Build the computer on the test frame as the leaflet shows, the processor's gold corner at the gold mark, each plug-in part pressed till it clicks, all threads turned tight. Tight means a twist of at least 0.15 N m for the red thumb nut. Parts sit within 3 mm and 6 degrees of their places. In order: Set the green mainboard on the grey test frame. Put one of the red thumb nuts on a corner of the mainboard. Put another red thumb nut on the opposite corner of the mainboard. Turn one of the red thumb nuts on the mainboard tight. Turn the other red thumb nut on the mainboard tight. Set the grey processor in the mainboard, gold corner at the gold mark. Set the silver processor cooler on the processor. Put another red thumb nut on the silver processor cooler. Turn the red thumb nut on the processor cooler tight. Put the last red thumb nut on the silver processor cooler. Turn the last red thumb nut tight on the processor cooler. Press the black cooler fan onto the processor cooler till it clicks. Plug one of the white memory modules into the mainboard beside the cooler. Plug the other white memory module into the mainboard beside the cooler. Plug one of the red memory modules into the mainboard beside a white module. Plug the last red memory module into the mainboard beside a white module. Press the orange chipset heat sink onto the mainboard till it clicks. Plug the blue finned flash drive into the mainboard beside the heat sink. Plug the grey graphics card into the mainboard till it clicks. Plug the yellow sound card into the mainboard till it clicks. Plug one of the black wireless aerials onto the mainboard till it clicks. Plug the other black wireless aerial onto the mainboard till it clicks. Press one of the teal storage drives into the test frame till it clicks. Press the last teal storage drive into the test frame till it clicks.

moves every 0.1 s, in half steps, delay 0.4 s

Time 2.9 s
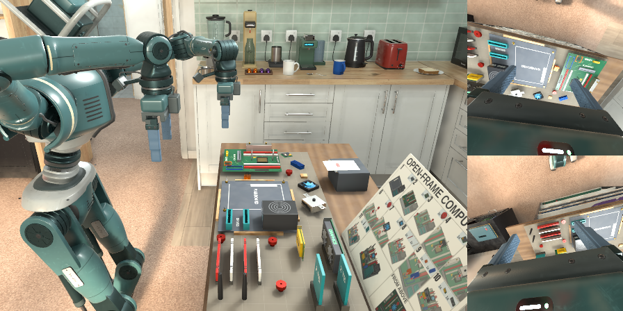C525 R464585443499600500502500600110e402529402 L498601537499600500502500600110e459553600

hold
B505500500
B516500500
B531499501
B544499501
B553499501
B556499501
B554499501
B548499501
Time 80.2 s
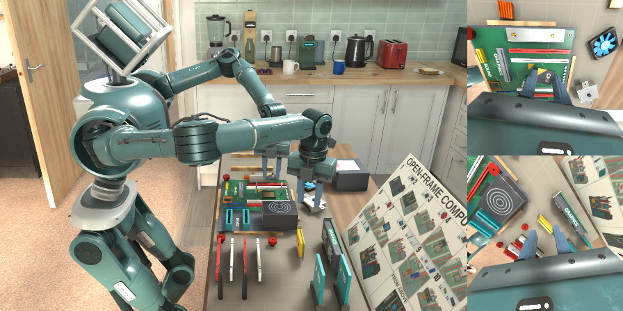C525 R552630458500600500589500454032e487569419 L534647526499600501598501482031e501565589

L499512498
hold
L500502500501500497500
hold
L500500500500500500500
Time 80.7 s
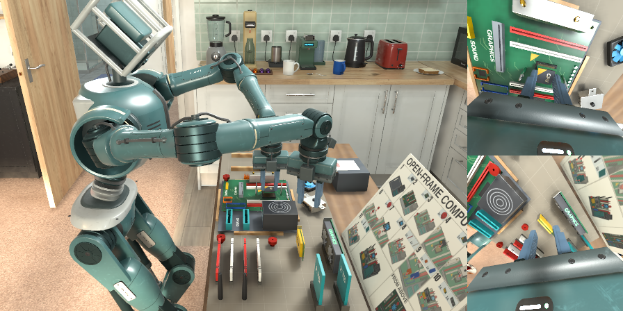C525 R552630458500600500589500454032e487569419 L532655521498600500600502499031e503568582

hold
hold
hold
L500502500499500498500
L500506500496500497500
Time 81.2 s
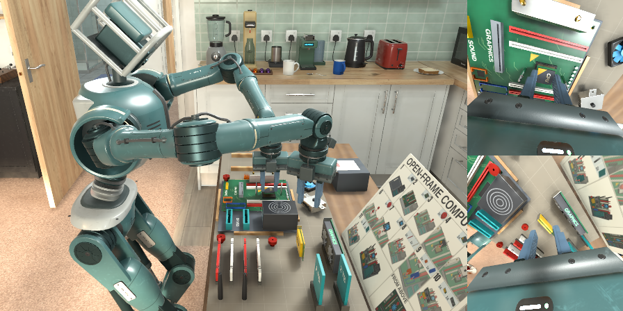C525 R552630458500600500589500454032e487569419 L533656521499600500600501499031e503569582

L499510498494500497500
L499510498494500497500
L500508500496500497500
L498506501
L496504502
L496502505
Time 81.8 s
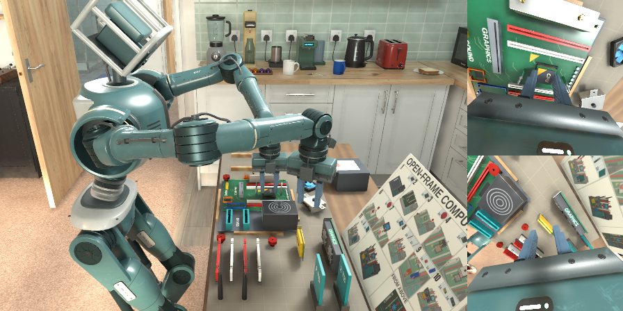C525 R552630458500600500589500454032e487569419 L532657521501600497600499499031e503569583

L495502503502500504500
R500500500 L496502502506500506500
L498504501507500508500
L498506501
hold
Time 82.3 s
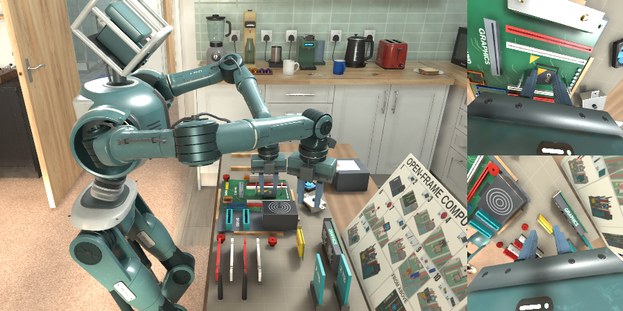C525 R552630458500600500589500454032e487569419 L532658521502600496600498499031e503569584

L498504501
hold
hold
L500500500
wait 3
L500500500500500500510
L500500500500500500507
hold
hold
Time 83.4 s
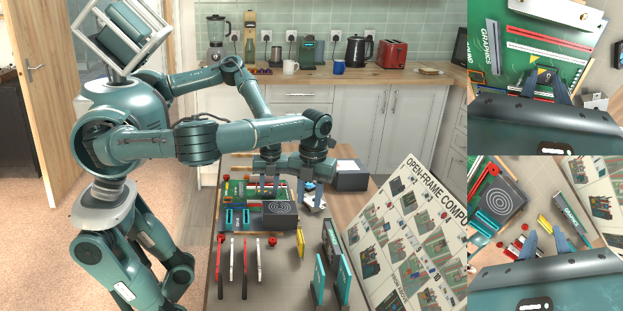C525 R552630458500600500589500454032e487569419 L532659521498600499600502499031e504571582

R502502504500498500536 L501496502
R507508526500490500500 L502476508
R514516551500480500500 L504454520
R524528585500462500500 L516438555502500499500
R531536606500444500500 L530434588
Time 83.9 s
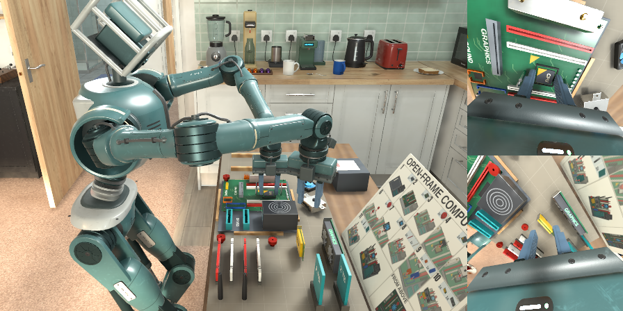C525 R552630458500600500589500454032e487569419 L532659521498600499600502499038e504571582

R534540613500434500500 L535438606
R532538608500434500500 L536446612
R528536597500440500500 L538450616502500499500
R525534584500448500500 L538452616
R521534568499458498500 L537452614
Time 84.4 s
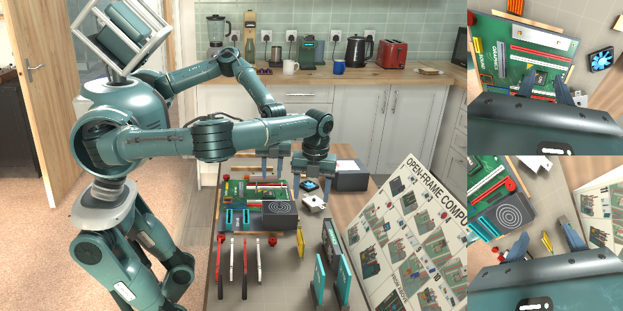C525 R557636475500600500598500481068e496573432 L536646533499600499600501499038e500564592

R516534555499468498500 L536456612502500499500
R512534539500478500500 L535466606
R507532526500486500500 L530482593
R504526511 L521502564
R502518504499498498500 L511516533
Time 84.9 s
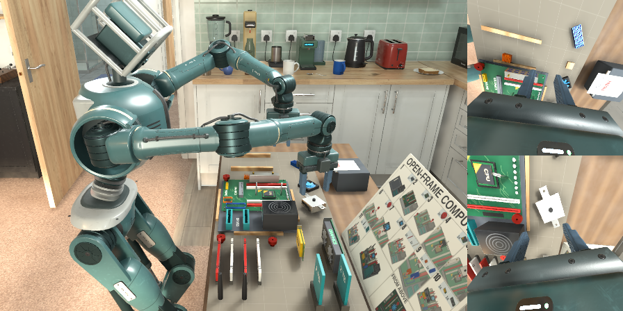C525 R565646501499600500594502534068e504583457 L547632564499600499600501499038e492561612

L504514511
R500502500
hold
L502500499
hold
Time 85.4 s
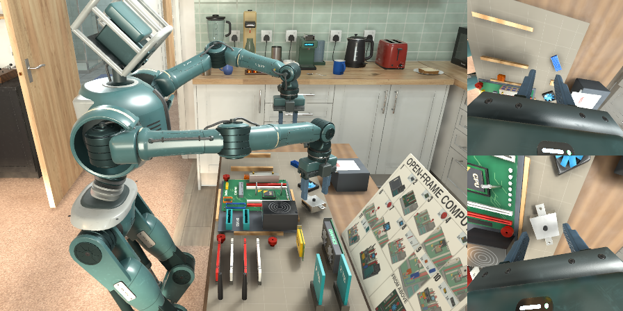C525 R566653507499600499589501546068e504588467 L554629585500600500600500499038e488564620

hold
hold
R500512500
R500522500
R500530500
R502530499
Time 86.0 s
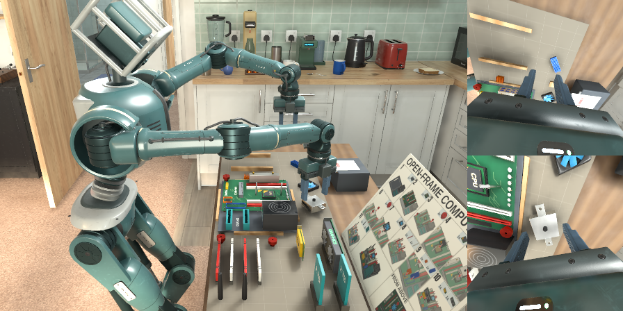C525 R567654507499600499589501546068e504588467 L554630586500600500600500499038e488564620

R500524500
R500514500
R500506500
hold
hold
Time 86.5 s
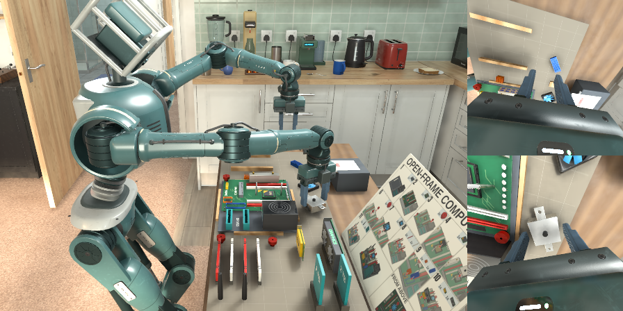C525 R567659507499600499589501546068e504592468 L554630586500600500600500499038e488564620

R500500500500500500460
R500500500500500500460
R500500500500500500460
R500498500500500500460
R500498500500500500490
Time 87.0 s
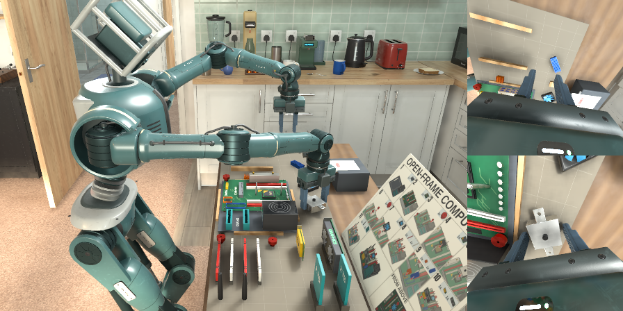C525 R566661507499600499589501546068e504593468 L554630586500600500600500499038e488564620

R500498500500500500490
R500498500500500500490
hold
hold
R500500500
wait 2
R498476501500494500500
R490452503502482499500
R470430512502462499500
R445424521501444502500e496438455
R433436527501436502500
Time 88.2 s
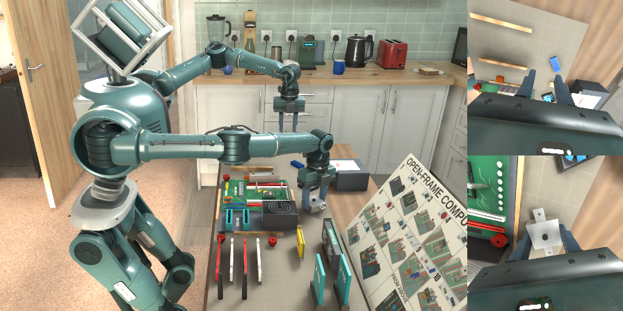C525 R566661507499600499589501546053e504593468 L554630586500600500600500499038e488564620

R425454530501432502500
R425470530498436501500
R427480529500440500500
R430492527501448502500
R436502526501454502500
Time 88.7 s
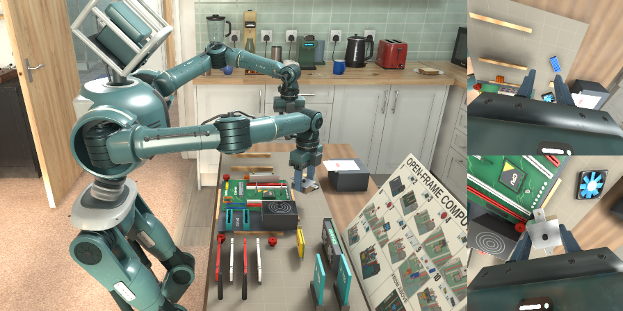C525 R556645511500600500564500577053e504580458 L554630586500600500600500499038e488564620

R451518520500464500500
R466534514498474501500
R481540508499484503500
R495536503501492502500
R500524500
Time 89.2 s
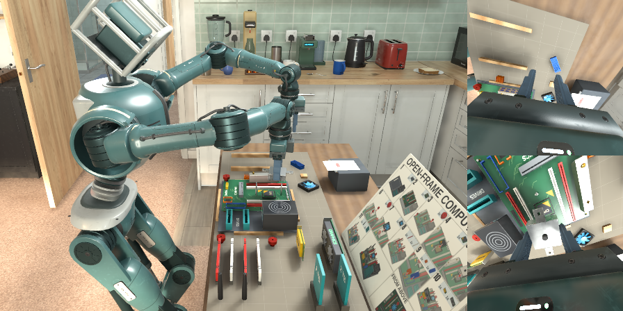C525 R537641519499600500515500599053e503576452 L554630586500600500600500499038e488564620

R500514500
hold
R500500500
hold
hold
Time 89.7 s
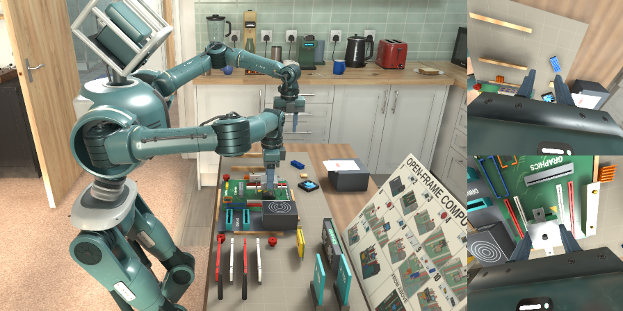C525 R532650521498600500501500600053e503580453 L554630585500600500600500499038e488564620

R500500500
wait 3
R500500500499500498500
R502502499
R502506499
R500508500
R500510500
R500510500
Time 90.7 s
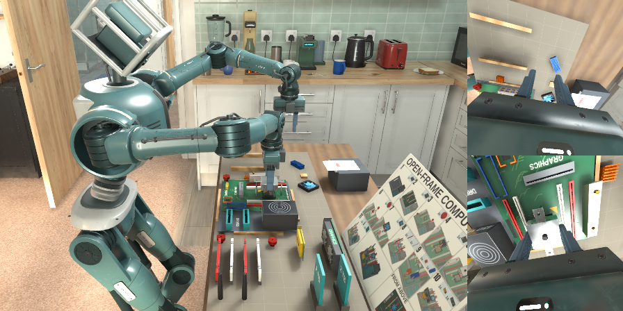C525 R532651521499600499501501600053e503581453 L554630586500600500600500499038e488564620

R499510498
R499510498
R500510500
R500510500499500498500
R500510500
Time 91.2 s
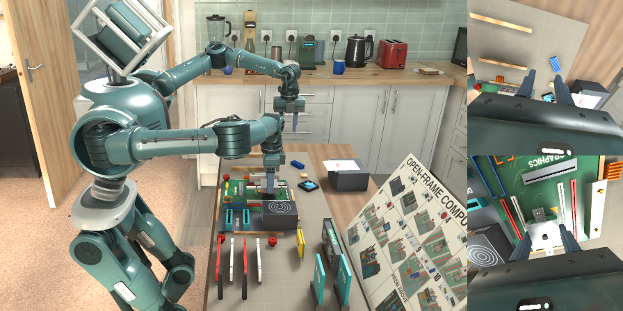C525 R532653521499600499501501600053e504582453 L554630586500600500600500499038e488564620

R500510500
R500500500
hold
hold
hold
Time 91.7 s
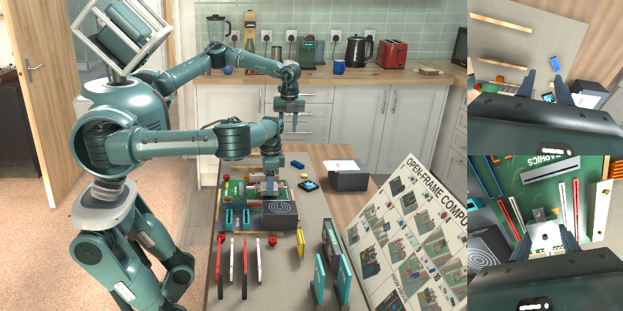C525 R532655520500600499501501600053e504583453 L554630586500600500600500499038e488564620

hold
hold
R500500500500500500510
hold
hold
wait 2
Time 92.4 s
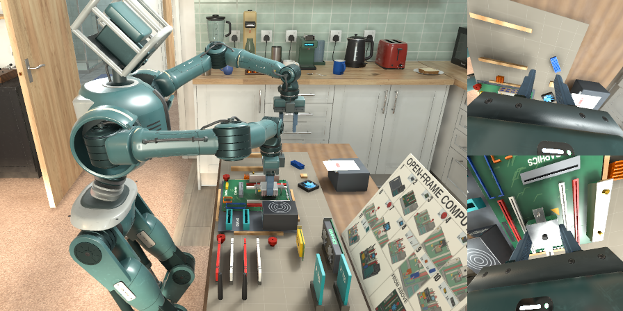C525 R532655520500600499501501600053e504583453 L554630586500600500600500499038e488564620

R500482500500498500500
R499456498
R480444472500488500500
R456450435501476502475
R441468409501466502500
R435488397500458500500
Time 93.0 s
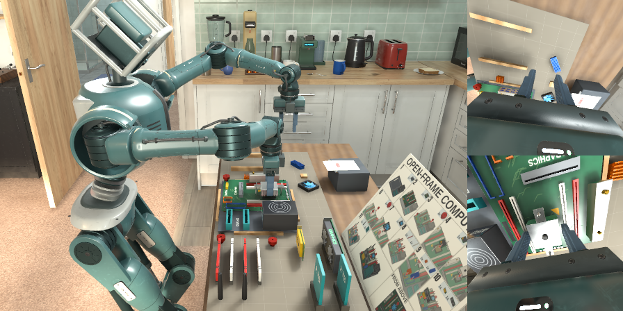C525 R532654520500600499500501600063e504582453 L554630586500600500600500499038e488564620

R431502394500452500500
R432506396498450501500e443500396
R434510399498452501500e437502405
R437512405499456503500e431510410
R443516413499460503500e429516420
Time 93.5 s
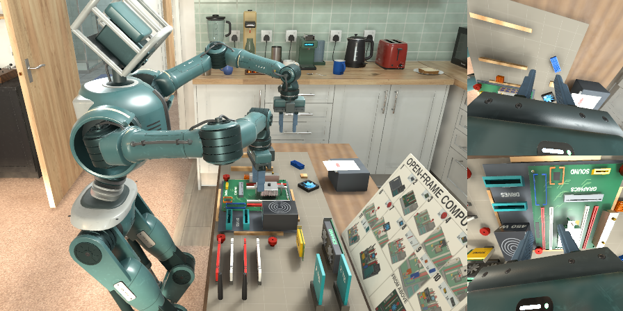C525 R520643502500600500476500597044e497576432 L554630585500600500600500499038e488564620

R450520425498466501500
R459528438498474501500
R469536451498482501500
R480538468498486501500
R488538482498490501500
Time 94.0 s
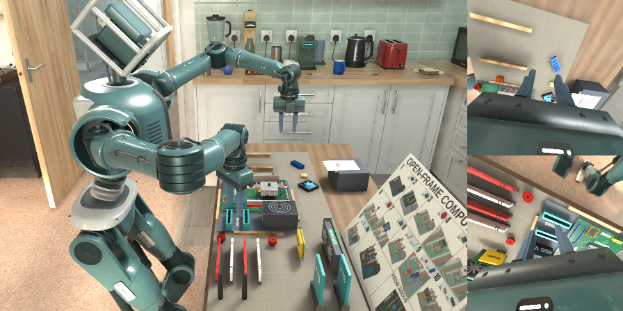C525 R503646476500600500437500578038e478578406 L554630585500600500600500499038e488564620

R495530491498494501500
R498520496
R500510500
hold
R500502500
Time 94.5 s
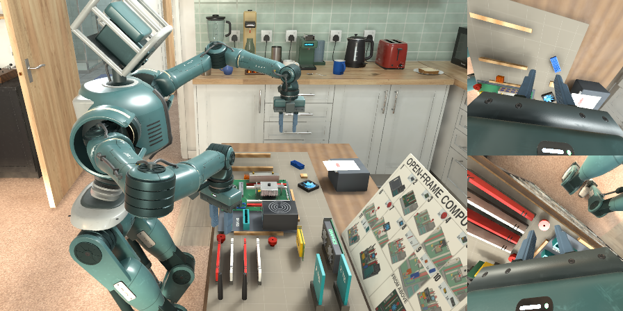C525 R495655465500600499424500566038e467584397 L554630586500600500600500499038e488564620

hold
hold
R502512499
R502522499
R500520500
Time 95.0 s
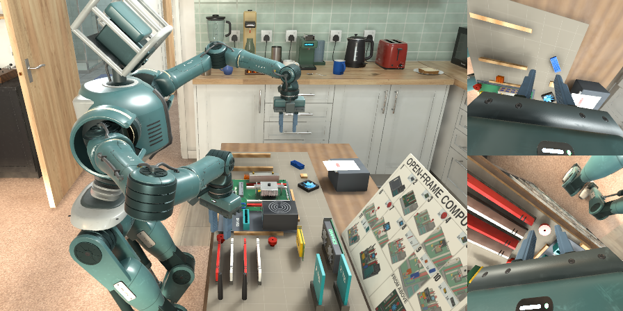C525 R495658464499600499424500565038e467585397 L554630586500600500600500499038e488564620

R501514502
R500508500
hold
R500500500
R500500500502500499462
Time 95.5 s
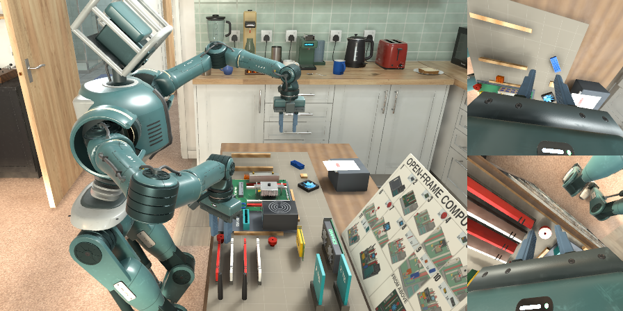C525 R495661464499600499424500565038e468587397 L554630585500600500600500499038e488564620

hold
hold
hold
hold
hold
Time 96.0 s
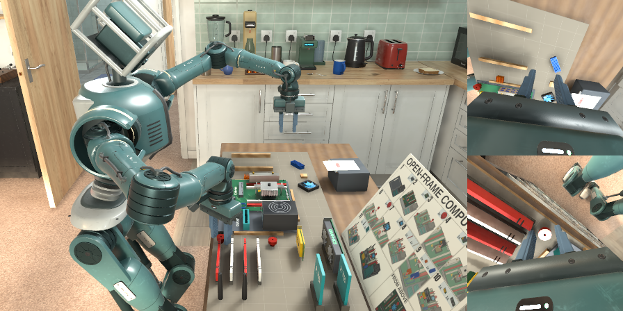C525 R495662464499600500424500565037e468587397 L554630586500600500600500499038e488564620

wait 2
R503478505500498500500
R508454514
R519438542500494500500e537464530
R531436570500492500500
R541446587499490503500
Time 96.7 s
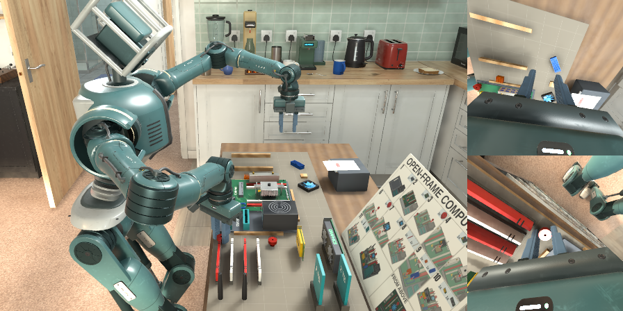C525 R495661464500600500424500564023e468587397 L554630585500600500600500499038e488564620

R546460598501490502500
R547468602502488499500
R546472600502488499500e561480592
R543476595502490499500e551484589
R541480587501490497500e540488585
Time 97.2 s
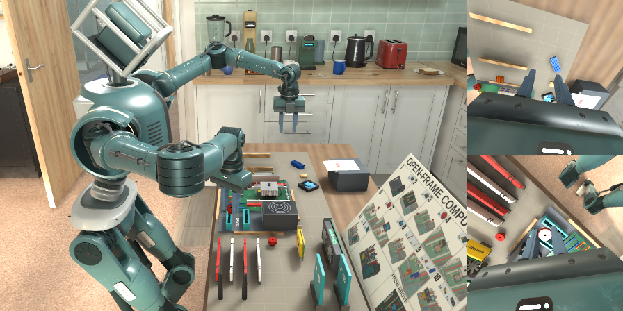C525 R503646481499600499419499559023e480579407 L554630586500600500600500499038e488564620

R538486577502492499500
R533492569502494499500
R528500560500494500500
R522510549500496500500
R515520533
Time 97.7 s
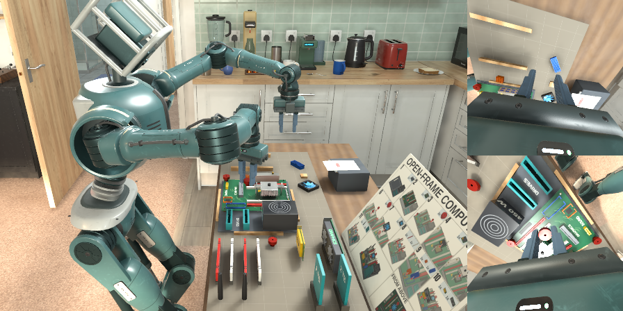C525 R515640507499600499414500551023e497574432 L554630586500600500600500499038e488564620

R511524519501498497500
R505520509
R501514502
R500508500
hold
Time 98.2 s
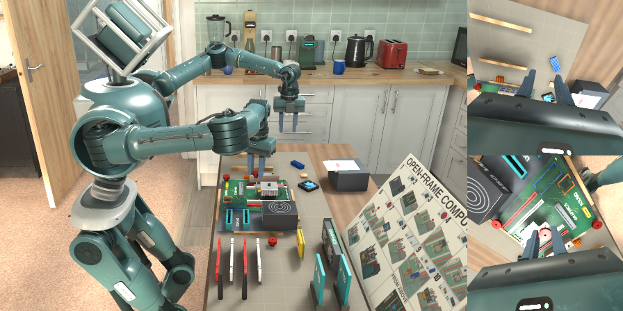C525 R521642520499600500412499548023e502576447 L554630586500600500600500499038e488564620

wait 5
R502502499
R501506497498500501500
R499510498
R500510500
R500510500
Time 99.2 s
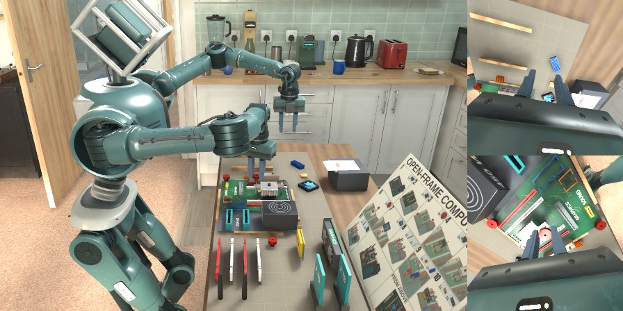C525 R522645521500600500412500547023e502578449 L554630586500600500600500499038e488564620

R500510500
R500510500
R500512500
R500510500
R500500500
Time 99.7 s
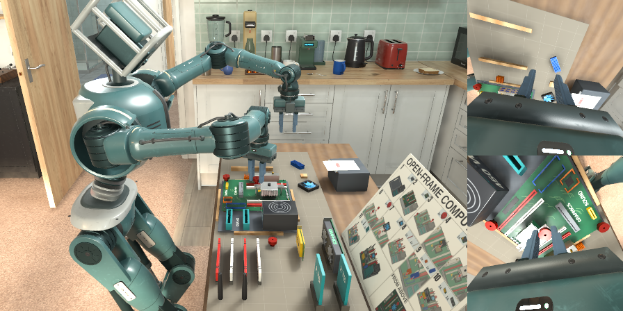C525 R522647520499600499412500547023e503579449 L554630586500600500600500499038e488564620

hold
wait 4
R500500500500526500505
R500500500500556500500
R500500500500580500500
R500500500500594500500
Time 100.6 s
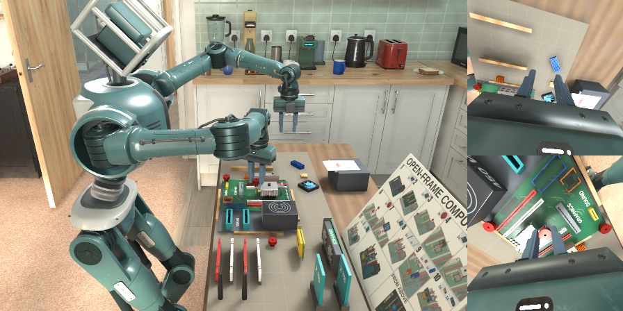C525 R522649520499600499412500547023e503580449 L554630586500600500600500499038e488564620

R500500500501602502500
R500500500501604502500e498488501
R500500500501604502500
R500500500500604500500
R502500499502604499500
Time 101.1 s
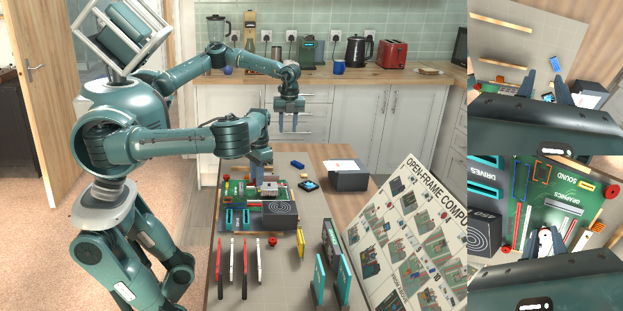C525 R522649521499600499460500591024e503580449 L554630586500600500600500499038e488564620

R502500499502604499500
R502500499501604502500e497486499
R502498499501604502500
R502498499500604500500
R501498497500604500500
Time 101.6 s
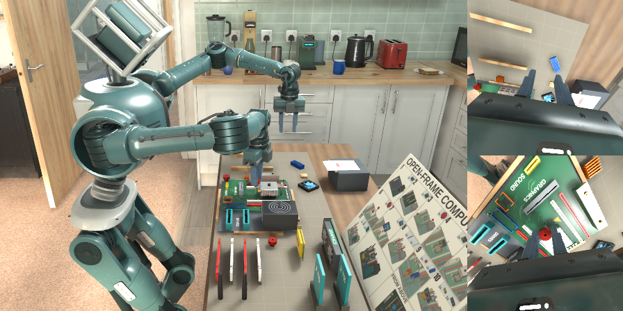C525 R522649521499600501554500584024e502577449 L554630586500600500600500499038e488564620

R501498497500604500500e497480506
R501498497500604500500
R499498498501604502500
R499498498501604502500
R499498498501604502500
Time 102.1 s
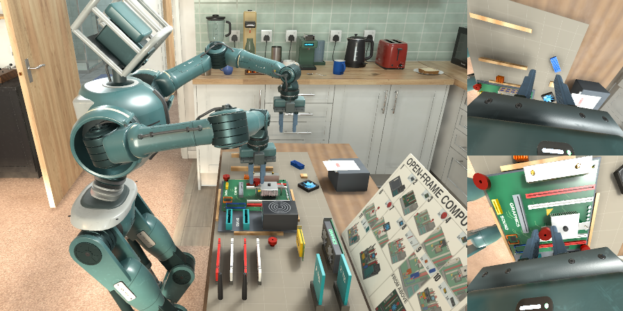C525 R522649521500600502600500500023e502574450 L554630586500600500600500499038e488564620

R499498498501606502500e495478512
R500498500501604502500
R500498500501604502500
R500498500501604502500
R500498500501604502500
